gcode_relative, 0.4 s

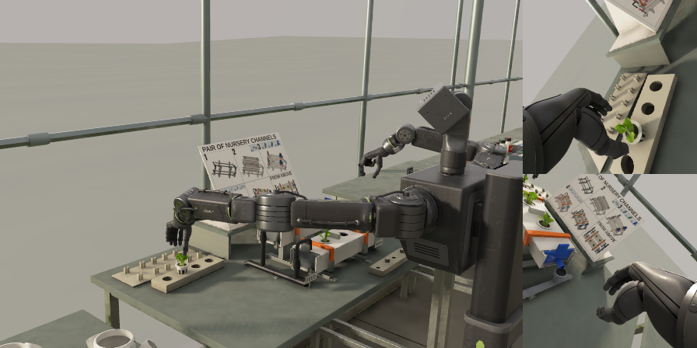R 523 -377 1056, 13 5 -99, 93 34 14, 27, tips 12 19 104, 20 59 106, 6 60 106, -8 34 56, -18 33 50. L 696 385 928, 8 4 -100, -90 43 -6, 58, tips 13 -4 104, 17 -74 105, 3 -74 105, -11 -75 102, -23 -75 92. Base. Camera -517 1382 1545, 65 -72 -24, -74 -67 2

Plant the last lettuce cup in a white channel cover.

T1 G91 G1 X0.0 Y0.0 Z0.0 A0.0 B0.0 C0.0 S27.5
T2 G91 G1 X1.6 Y-0.8 Z-51.2 A-0.4 B-0.2 C-0.5 S57.9
